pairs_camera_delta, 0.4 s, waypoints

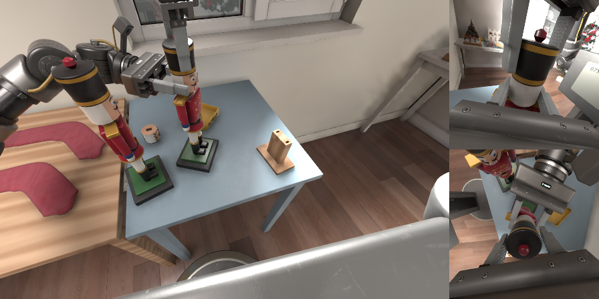R -89 -185 344, 0 62 78, -41 -71 57, 63. L -82 -149 387, 97 22 -4, -20 76 -61, 51. Base. Camera 475, 0 -63 -78

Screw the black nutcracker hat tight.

R: position x=+1 y=+0 z=+0 rotation rx=+0.0 ry=+3.6 rz=+4.4 | L: position x=+0 y=+0 z=+0 rotation rx=+0.0 ry=+0.0 rz=-0.1 grip=-5 | base forward=+0 left=+0 turn_left=+0.0
